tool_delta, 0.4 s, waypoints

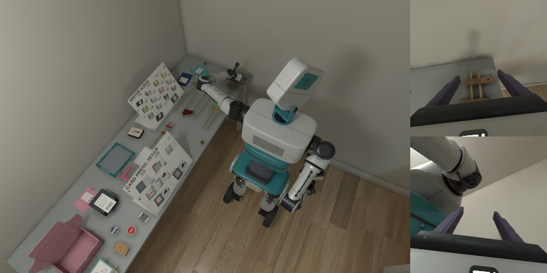R 551 1237 627, 8 -89 44, 99 12 7, 90. L 187 1427 1449, 35 71 61, 87 0 -50, 113. Base. Camera 1487, -5 85 53, 100 6 0

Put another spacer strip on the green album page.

R500500500 L481499531500501500500
